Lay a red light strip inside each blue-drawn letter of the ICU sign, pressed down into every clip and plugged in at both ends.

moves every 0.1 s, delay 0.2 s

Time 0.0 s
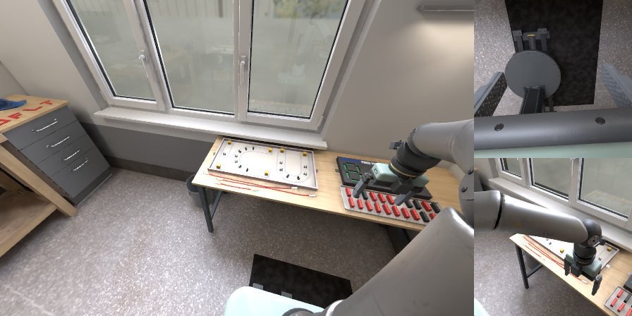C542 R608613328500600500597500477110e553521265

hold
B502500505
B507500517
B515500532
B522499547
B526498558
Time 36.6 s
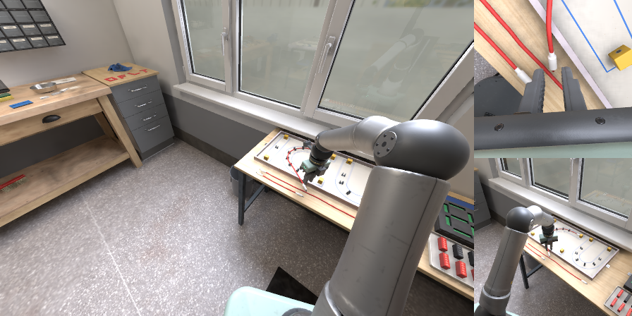C542 R579649376498600506594500535016e567539299

R500514501515501505500
R499512503
R498511505
R499511504
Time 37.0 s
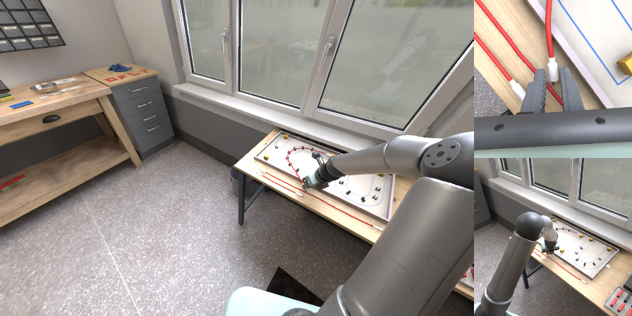C542 R578656376487592537594500534016e579538290

hold
R500504501500500500484
hold
hold
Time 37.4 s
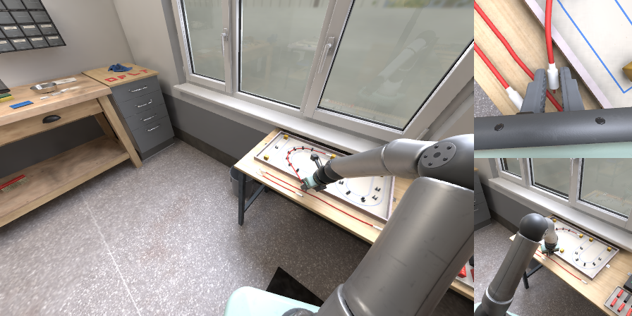C542 R578659377486592537594500534016e581540293

hold
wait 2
R500502501500500500510
R500499500500500500505
R502489495
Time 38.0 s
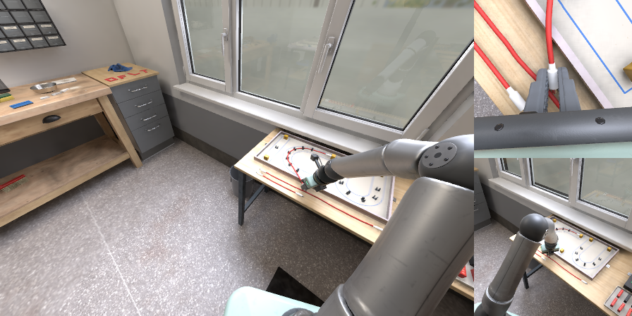C542 R578659377485592537594501534011e581541292

R503479492498500498508
R502478496487500494500e474489504
R499483502476500491500e466499524
R499486504475500490500
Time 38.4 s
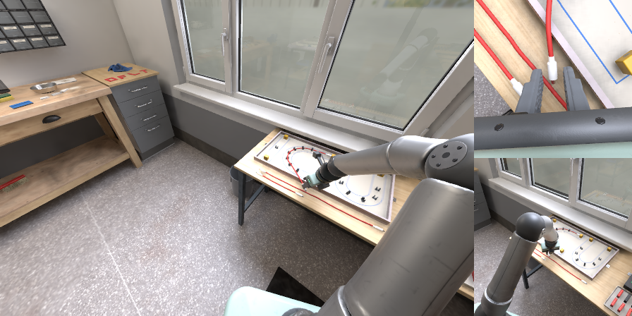C542 R579653375487593533594501535024e579538289

R500488503480500492500
R500494502488501495500
hold
hold
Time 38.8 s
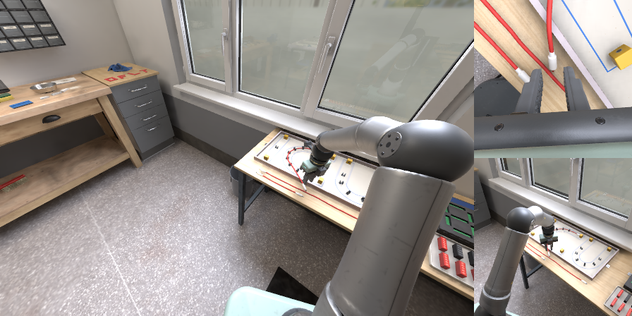C542 R578647376499600502594500534024e567539299

hold
R501508498510499509500
R502515497520498518500
R504516496524499521500
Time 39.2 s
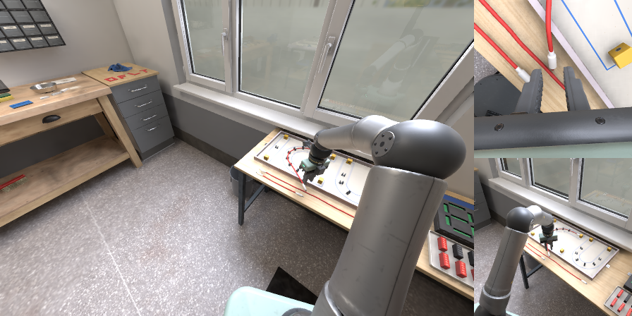C542 R578648376498600502594501534024e567540301

R501515498522499519500
R501512500514500511500
R498511503
R495511504
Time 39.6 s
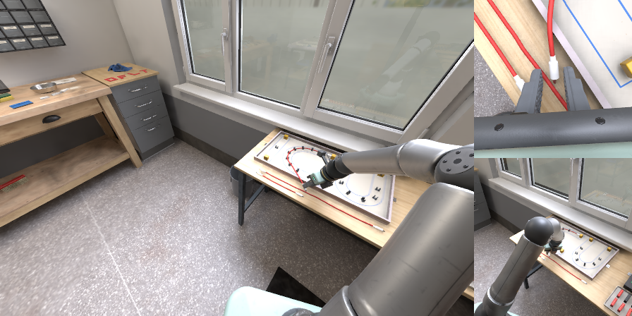C542 R579655375471590532591515538024e585542289

R497510504
R498506503
R500502501500500500476
hold
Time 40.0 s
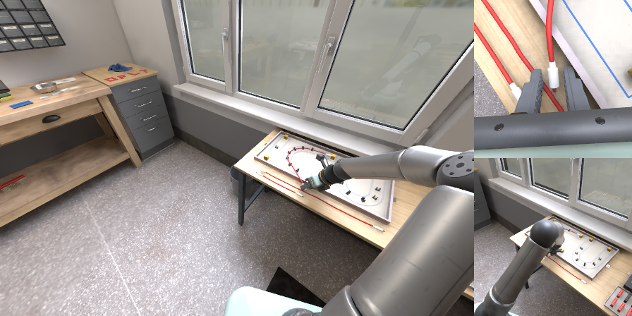C542 R578659377470589534591516539024e590545290

hold
hold
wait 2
R500488500
R500478501500499500500
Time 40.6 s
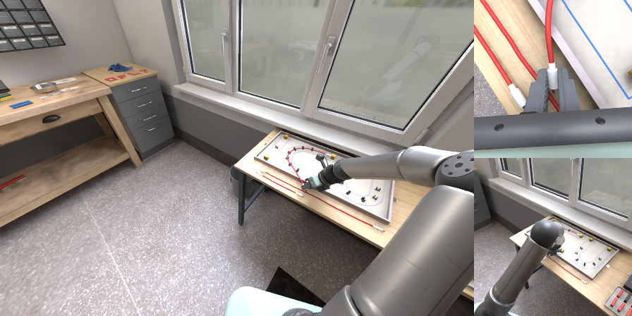C542 R578659377470589534591516539010e590545291

R504477505498495495500
R510484511495489490500
R514492517493484486500
R518500520491480483500
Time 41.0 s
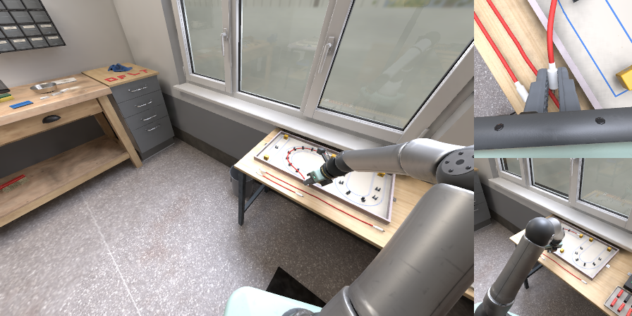C542 R579651378473591531589512544010e586542289

R519504522489478482500
R519505522488479483500
R515504518489483487500
R511504513492487491500
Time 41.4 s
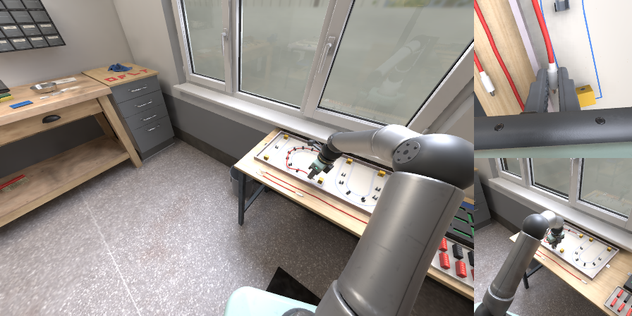C542 R587651387490599511573500568010e580547301

R508507505496493495500
R505511500
R504513497500500500500
R503512497
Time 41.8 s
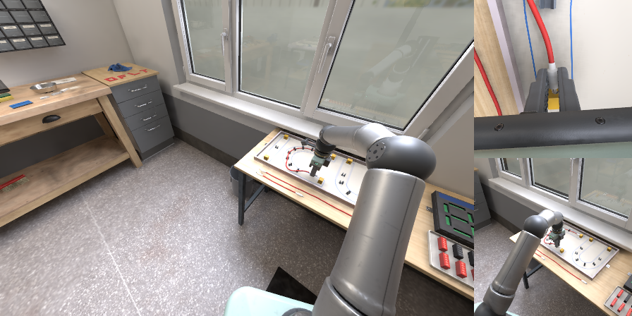C542 R591653391501600500561500579010e577554311

R502507498
hold
hold
hold
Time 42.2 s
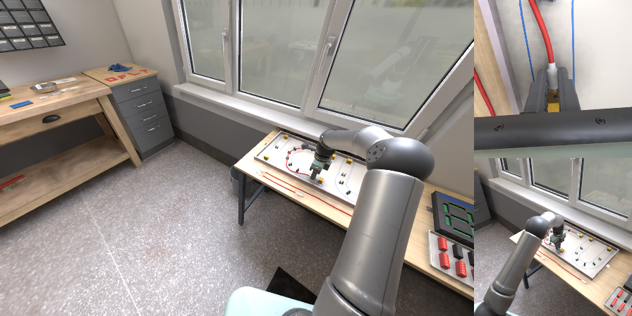C542 R592657391500600500561500579010e578556312

R501500499501500502500
R502500498502500503500
R503500498502500502500
R503500498
R505500496
